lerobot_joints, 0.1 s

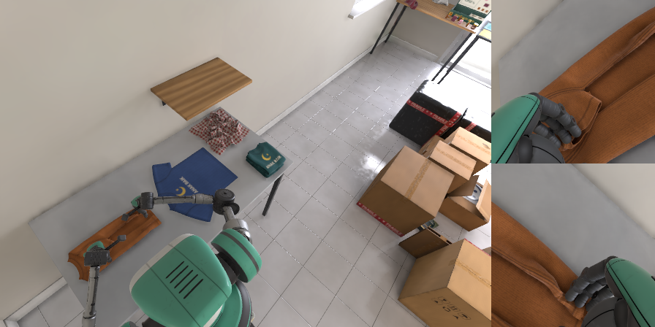R joints 72 35 -61 100 43 -85 53, 581 -97 26, -14 1 -99, 99 2 -14, 31, tips 15 24 124, 21 70 125, 4 70 125, -12 70 121, -28 73 110. L joints 44 28 -32 119 25 -103 41, 510 128 35, -13 0 -99, -99 0 13, 32, tips 15 -24 124, 21 -70 125, 4 -70 125, -12 -70 122, -27 -72 109. Torso joints 163. Base. Camera -55 48 1225, 33 -50 -80, -73 -67 11
{"right_j1.pos": 72.0, "right_j2.pos": 34.8, "right_j3.pos": -60.9, "right_j4.pos": 100.1, "right_j5.pos": 42.8, "right_j6.pos": -85.4, "right_j7.pos": 53.4, "right_grip.pos": 32, "right_thumb_x.pos": 15.1, "right_thumb_y.pos": 23.9, "right_thumb_z.pos": 124.5, "right_index_x.pos": 20.7, "right_index_y.pos": 69.6, "right_index_z.pos": 125.1, "right_middle_x.pos": 4.2, "right_middle_y.pos": 69.9, "right_middle_z.pos": 125.1, "right_ring_x.pos": -12.4, "right_ring_y.pos": 70.3, "right_ring_z.pos": 121.3, "right_little_x.pos": -27.6, "right_little_y.pos": 72.5, "right_little_z.pos": 109.5, "left_j1.pos": 43.7, "left_j2.pos": 28.1, "left_j3.pos": -31.6, "left_j4.pos": 118.9, "left_j5.pos": 24.6, "left_j6.pos": -102.8, "left_j7.pos": 40.6, "left_grip.pos": 33, "left_thumb_x.pos": 15.0, "left_thumb_y.pos": -23.5, "left_thumb_z.pos": 124.5, "left_index_x.pos": 21.2, "left_index_y.pos": -70.0, "left_index_z.pos": 125.1, "left_middle_x.pos": 4.2, "left_middle_y.pos": -70.4, "left_middle_z.pos": 124.9, "left_ring_x.pos": -12.3, "left_ring_y.pos": -70.2, "left_ring_z.pos": 121.7, "left_little_x.pos": -27.5, "left_little_y.pos": -72.3, "left_little_z.pos": 109.5, "t1.pos": 162.8, "forward.pos": 0.0, "left.pos": 0.0, "turn_left.pos": 0.0}

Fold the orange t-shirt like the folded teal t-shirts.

{"right_j1.pos": 71.1, "right_j2.pos": 35.8, "right_j3.pos": -60.5, "right_j4.pos": 103.2, "right_j5.pos": 43.9, "right_j6.pos": -87.7, "right_j7.pos": 54.7, "right_grip.pos": 32, "right_thumb_x.pos": 15.4, "right_thumb_y.pos": 23.7, "right_thumb_z.pos": 124.5, "right_index_x.pos": 20.5, "right_index_y.pos": 70.3, "right_index_z.pos": 126.0, "right_middle_x.pos": 4.2, "right_middle_y.pos": 70.4, "right_middle_z.pos": 125.9, "right_ring_x.pos": -12.4, "right_ring_y.pos": 70.4, "right_ring_z.pos": 121.3, "right_little_x.pos": -27.7, "right_little_y.pos": 72.0, "right_little_z.pos": 109.5, "left_j1.pos": 42.1, "left_j2.pos": 28.5, "left_j3.pos": -31.3, "left_j4.pos": 122.0, "left_j5.pos": 25.3, "left_j6.pos": -105.4, "left_j7.pos": 41.8, "left_grip.pos": 32, "left_thumb_x.pos": 15.2, "left_thumb_y.pos": -24.3, "left_thumb_z.pos": 123.7, "left_index_x.pos": 21.1, "left_index_y.pos": -69.4, "left_index_z.pos": 125.1, "left_middle_x.pos": 4.1, "left_middle_y.pos": -70.5, "left_middle_z.pos": 124.9, "left_ring_x.pos": -12.3, "left_ring_y.pos": -70.9, "left_ring_z.pos": 121.5, "left_little_x.pos": -27.4, "left_little_y.pos": -72.5, "left_little_z.pos": 109.5, "t1.pos": 162.8, "forward.pos": -0.1, "left.pos": 0.0, "turn_left.pos": 0.0}
